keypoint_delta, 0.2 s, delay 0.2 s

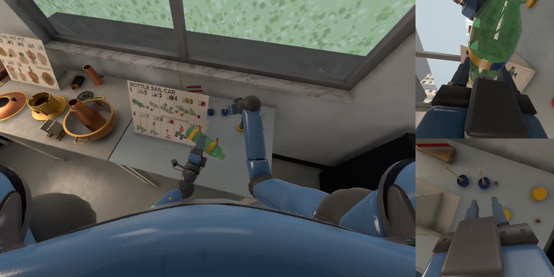R 136 661 535, -16 82 55, 96 0 28, 33. L -24 632 328, 29 5 96, -4 100 -4, 61. Base. Camera 803, 0 88 48, 100 0 0

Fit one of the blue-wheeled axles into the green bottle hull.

R488499537 L500500500500495499499504499
